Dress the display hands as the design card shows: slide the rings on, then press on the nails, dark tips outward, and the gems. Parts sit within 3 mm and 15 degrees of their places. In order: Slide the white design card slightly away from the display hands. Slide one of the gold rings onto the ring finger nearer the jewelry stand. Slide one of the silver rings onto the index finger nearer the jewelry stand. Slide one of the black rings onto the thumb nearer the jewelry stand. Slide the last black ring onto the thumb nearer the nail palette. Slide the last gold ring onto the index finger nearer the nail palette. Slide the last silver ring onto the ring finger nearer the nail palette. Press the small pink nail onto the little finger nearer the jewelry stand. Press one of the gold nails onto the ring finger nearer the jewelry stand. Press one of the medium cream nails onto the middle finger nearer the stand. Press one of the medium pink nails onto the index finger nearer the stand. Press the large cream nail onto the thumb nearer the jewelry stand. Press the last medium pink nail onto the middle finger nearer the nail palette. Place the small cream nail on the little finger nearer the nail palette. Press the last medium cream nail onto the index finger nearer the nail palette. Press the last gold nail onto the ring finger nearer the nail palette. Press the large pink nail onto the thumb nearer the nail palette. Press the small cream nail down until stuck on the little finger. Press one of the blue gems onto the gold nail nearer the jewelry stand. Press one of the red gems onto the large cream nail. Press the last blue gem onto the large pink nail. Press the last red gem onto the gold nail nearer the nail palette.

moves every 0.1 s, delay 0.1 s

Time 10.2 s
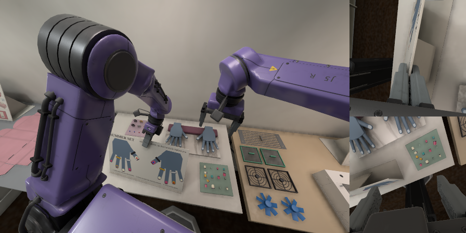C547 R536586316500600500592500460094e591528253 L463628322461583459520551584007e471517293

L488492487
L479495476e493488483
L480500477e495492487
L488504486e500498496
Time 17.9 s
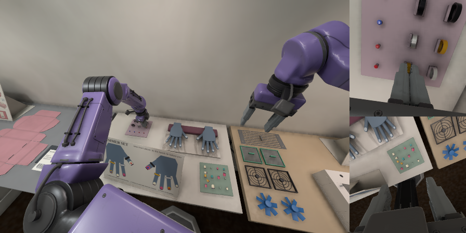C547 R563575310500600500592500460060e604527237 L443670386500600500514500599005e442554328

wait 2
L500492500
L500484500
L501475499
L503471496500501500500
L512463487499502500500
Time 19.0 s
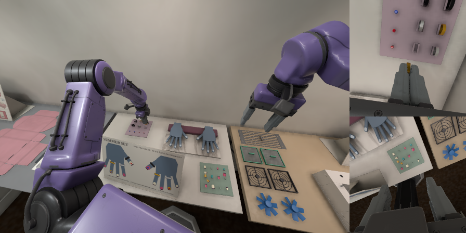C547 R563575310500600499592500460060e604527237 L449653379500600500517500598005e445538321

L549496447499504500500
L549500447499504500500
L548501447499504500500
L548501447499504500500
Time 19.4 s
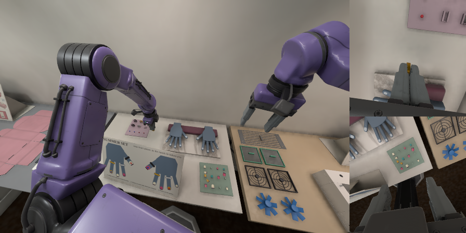C547 R563575310500600499592500460060e604527237 L465650362500600500522500598005e455528312

L548502448499504500500
L545506451500504500500
L539511457500504499500
L527514470500503499500
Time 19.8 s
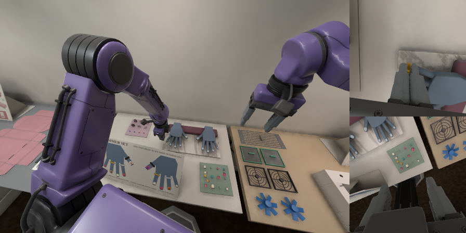C547 R563575310500600499592500460060e604527237 L482651344499600500527500596005e466524305

L516514483499502499500
L506510493
hold
hold
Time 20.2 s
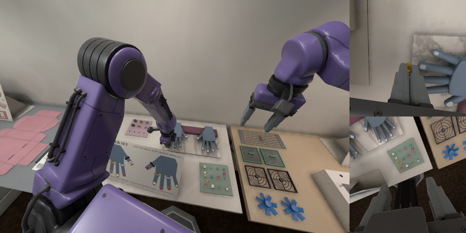C547 R563575310500600500592500460060e604527237 L489655336500600500529500596005e471525303

L500500500
hold
L500501501500501500500
L501507501
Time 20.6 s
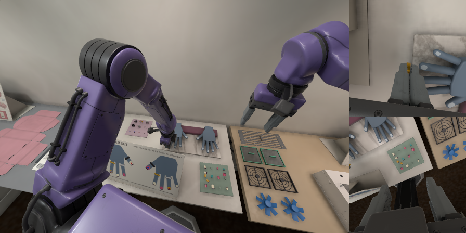C547 R563575310500600500592500460060e604527237 L489656336500600500529500596005e471526304

L501513503500502500500
L503516506
L504514511
L505509513
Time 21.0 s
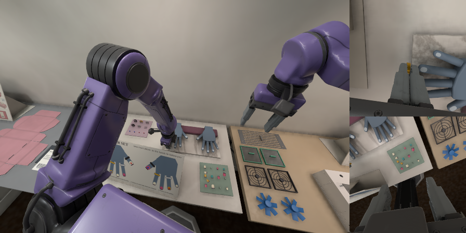C547 R563575310500600500592500460060e604527237 L490659337500600499531501595005e472528306

L504504514e505508504
L504501515
L505499518
L506500520
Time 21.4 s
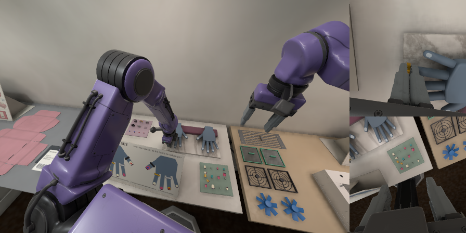C547 R563575310500600500592500460060e604527237 L491662341500600499531501595005e474532308

L507500521
L507500521
L507500520
L505499516
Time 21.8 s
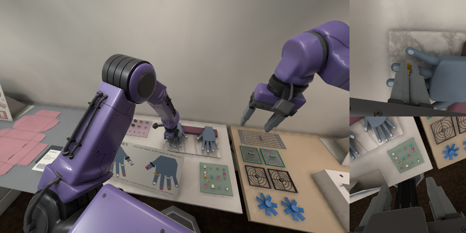C547 R563575310500600500592500460060e604527237 L493662348500600499531501595005e474534310

L503500510
L502499505501500500500
L501500502
hold
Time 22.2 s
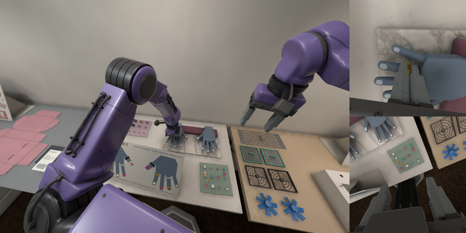C547 R563575310500600500592500460060e604527237 L495662353500600499531500595005e474536312

hold
L500500500500500500510
L500500500500500500508
hold
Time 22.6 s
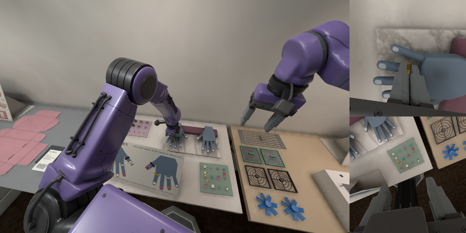C547 R563575310500600500592500460060e604527237 L495662353500600500531500595014e474536312

hold
L500499500
L499498499
L499496497
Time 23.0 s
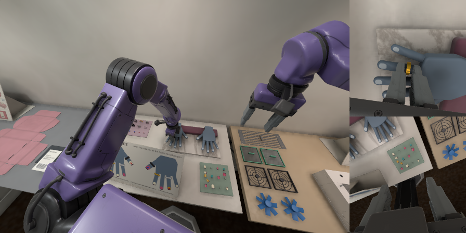C547 R563575310500600500592500460060e604527237 L495661353500600500531500595013e474536312

L496496490
L495498483
L495501483
L497503489
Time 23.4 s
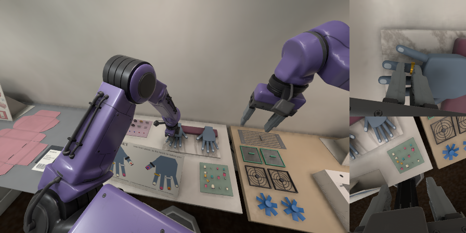C547 R563575310500600499592500460060e604527237 L494660350500600500531500595013e474534310

L499504497
L500504501
L501503505
L502501506
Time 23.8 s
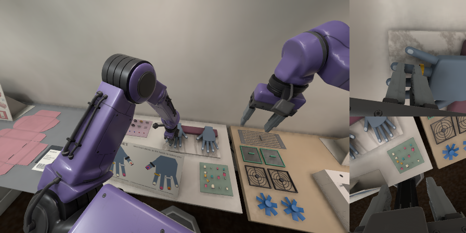C547 R563575310500600500592500460060e604527237 L493662348500600500531500595013e474534310

L502500507
L502500505
L501500504
hold
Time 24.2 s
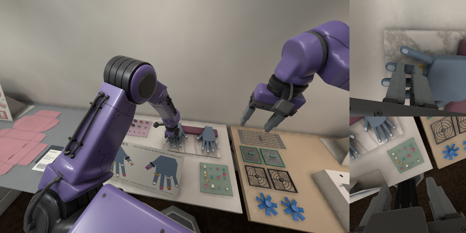C547 R563575310500600500592500460060e604527237 L494662350500600500531500595013e474535311

hold
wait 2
L499496497
L498492496
L493486501
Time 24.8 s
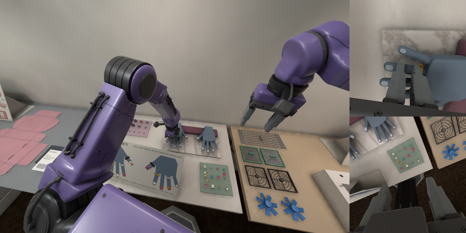C547 R563575310500600500592500460060e604527237 L494662350500600500531500595013e474535311

L486483511500499500500
L471484528500497500500
L457488542500496500505
L447493553500496500500
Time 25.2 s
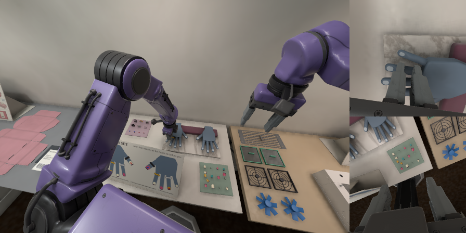C547 R563575310500600500592500460060e604527237 L490656353500600500530500595013e470532311

L443497556500496500500e465515523
L442499556500495500500e467521523
L443500555500495500500
L443502555500495501500
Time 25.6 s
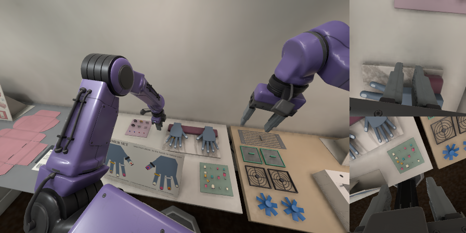C547 R563575310500600500592500460060e604527237 L471655371500600500525500597018e458536318

L444505555500496501500
L449515549501495501500
L458523541501495500500
L474527526
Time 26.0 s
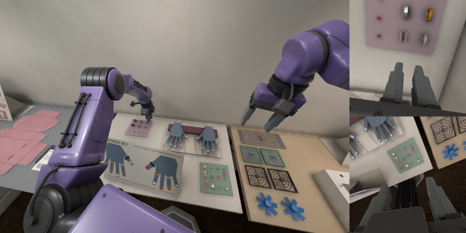C547 R563575310500600500592500460060e604527237 L452656390500600499520501598018e447548326

L487523514501498500500
L498515505
hold
L502501500
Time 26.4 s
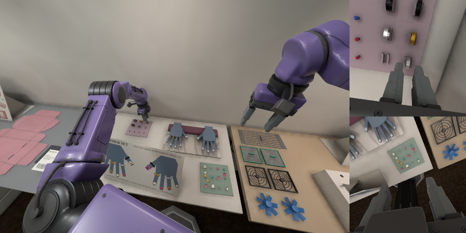C547 R563575310500600500592500460060e604527237 L445664397500600499516501599018e444560329

hold
hold
L500504500500498500500
L500508499500496500500
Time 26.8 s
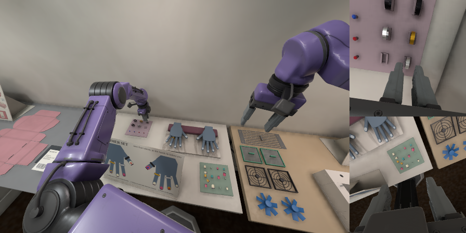C547 R563575310500600500592500460060e604527237 L445665397500600500516500599018e444560330

L500512499
L500512500
L500511500
L500508500
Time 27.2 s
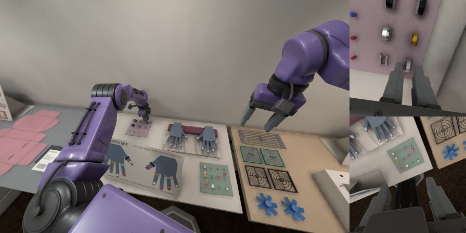C547 R563575310500600500592500460060e604527237 L445668397500600500513500599018e444562330

L500504500
hold
hold
hold
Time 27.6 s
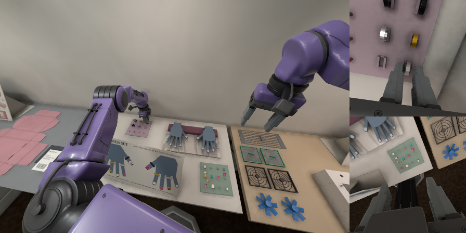C547 R563575310500600500592500460060e604527237 L445670397500600500513500599018e444564330

L500500500500500500482
hold
hold
hold
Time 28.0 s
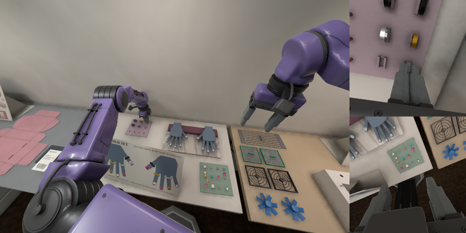C547 R563575310500600500592500460060e604527237 L445670397500600500513500599005e444564330

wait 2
L500492500
L500484499
L501474499
L504469495500499500500
L515461485500498500500
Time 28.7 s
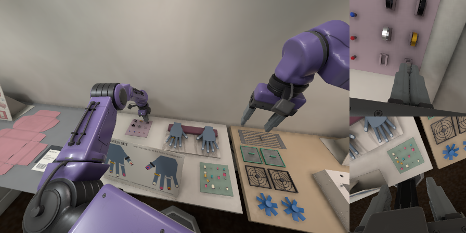C547 R563575310500600499592500460060e604527237 L445666397500600500513500599005e444560330

L528457472500497500500e516448482
L542464458e525445476
L550477449499498500500e531454475
L555491444499497500500
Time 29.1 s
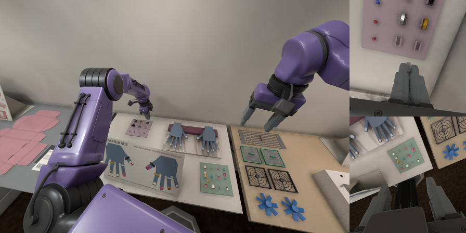C547 R563575310500600499592500460060e604527237 L453653389500600501510499599005e448544324

L556497443499497500500
L556500443499497500500
L556501443499497500500
L556501442
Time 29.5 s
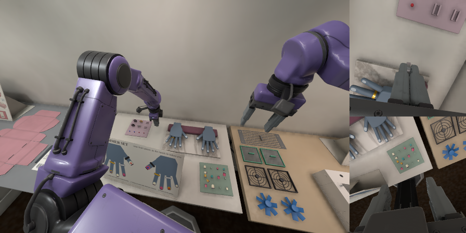C547 R563575310500600499592500460060e604527237 L471650370500600501507499600005e460533315

L557501442499497500500
L557501443
L555504444499497499500e538494469
L550512449499497499500e535501475
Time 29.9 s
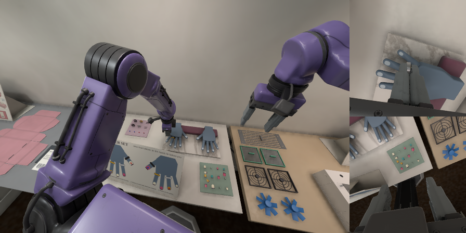C547 R563575310500600499592500460060e604527237 L491650351499600500503500600005e472528305

L542520457e527508486
L529524471500498500500e515512500
L515522485e506512508
L505514495500499499500
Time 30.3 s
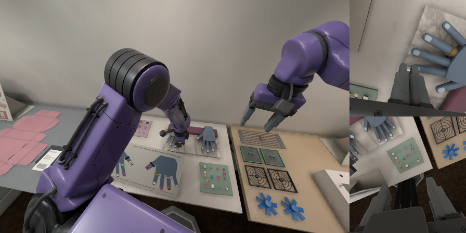C547 R563575310500600500592500460060e604527237 L506656336499600500501500600005e483529299

hold
L500501500
hold
hold
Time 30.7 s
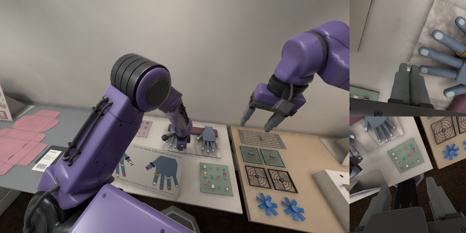C547 R563575310500600499592500460060e604527237 L507660334500600500500500600005e483531301

L501502501
L500505503
L500507506
L500506510
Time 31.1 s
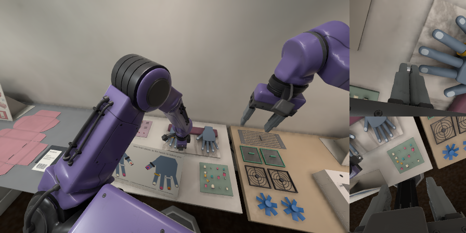C547 R563575310500600500592500460060e604527237 L508660334500600500500500600005e483532302

L500503512
L500501513
L500500516
L500500518
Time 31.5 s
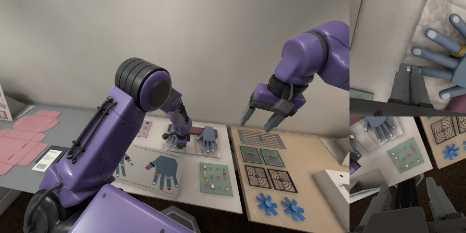C547 R563575310500600500592500460060e604527237 L508662338500600500500500600005e483534304

L500500520
L500499521
L500499521
L499500520
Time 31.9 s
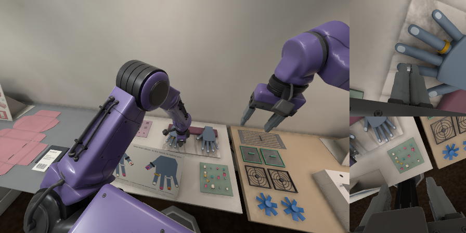C547 R563575310500600500592500460060e604527237 L508662345500600500500500600005e482536307

L499500516
L500500511
hold
hold
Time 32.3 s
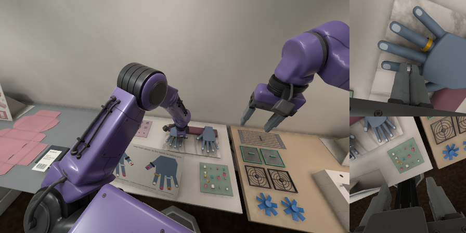C547 R563575310500600500592500460060e604527237 L507662350500600500500500600005e480539309

hold
L500500500
hold
L500500500500500500510
L500500500500500500508
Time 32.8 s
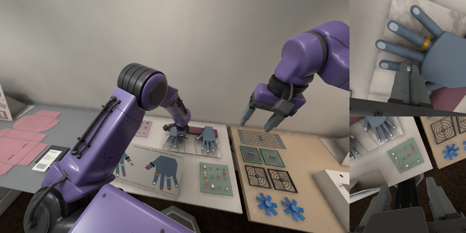C547 R563575310500600500592500460060e604527237 L508662351500600500500500600005e480539310

hold
hold
L500498499
L500496498
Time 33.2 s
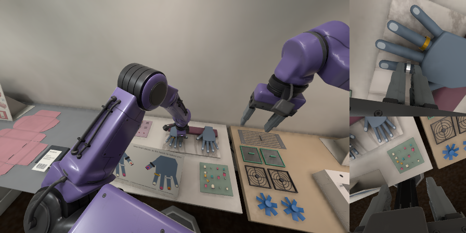C547 R563575310500600500592500460060e604527237 L508662351500600500500500600013e480539310

L500495493
L500497485
L500500482
L500503486
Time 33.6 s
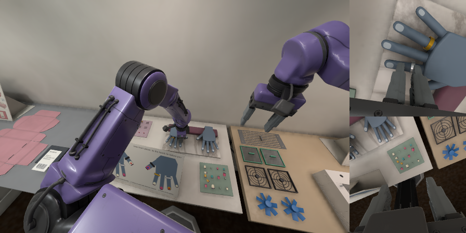C547 R563575310500600499592500460060e604527237 L508660348500600500500500600013e480537308

L500503494
L500504499
L500503503
L500502506
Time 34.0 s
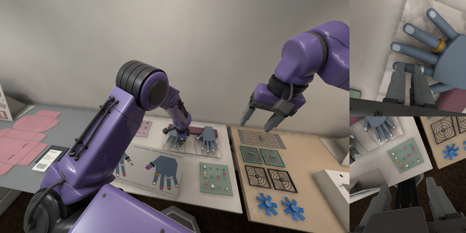C547 R563575310500600500592500460060e604527237 L508662346500600500500500600013e481536307

L499500507
L499499506
L500500505
L500500503
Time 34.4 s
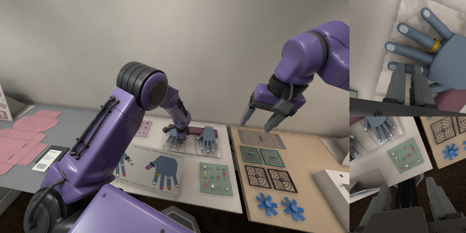C547 R563575310500600500592500460060e604527237 L507662348500600500500500600013e481537308

hold
hold
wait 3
L500496497
L499492496
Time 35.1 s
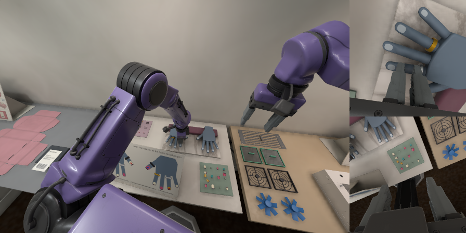C547 R563575310500600500592500460060e604527237 L508662348500600500500500600013e481538309

L494486498
L486483505500501500500
L467484515500502500500
L451488524500503500505
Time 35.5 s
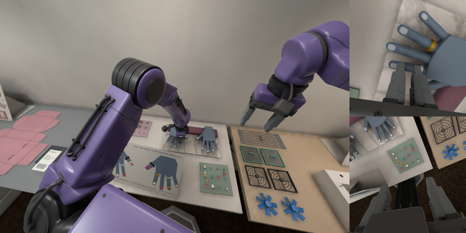C547 R563575310500600500592500460060e604527237 L506658348500600500500500600013e479534307

L438493529e462493515
L434497531500503500500
L434499531500503501500
L434500531500503501500
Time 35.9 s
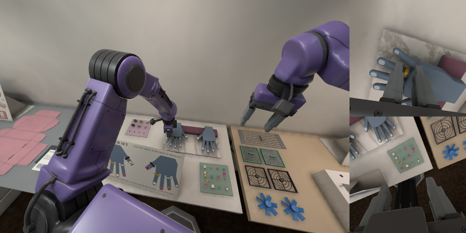C547 R563575310500600500592500460060e604527237 L487655357501600500503500600018e467532312

L435500531500503501500
L434500531500503500500
L434500531500503500500
L434500531501503500500
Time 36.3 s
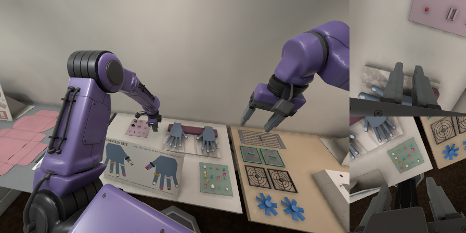C547 R563575310500600500592500460060e604527237 L465655368500600500507500600018e451534318

L434500531501502501500
L435500530501503501500
L435502530500503501500
L436505530500503500500
